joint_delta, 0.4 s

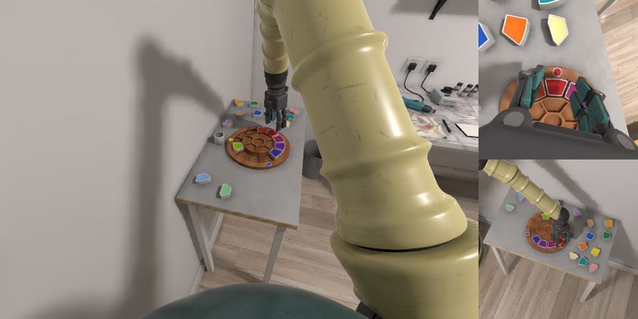R joints 131 -3 -21 90 16 -41 50, 818 -412 78, 3 -14 -99, -96 -29 1, 57. Torso joints 537. Base. Camera 128 -24 608, 68 -22 -70, -30 -95 0

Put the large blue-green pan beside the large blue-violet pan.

R523614571433457348334505 B500500500
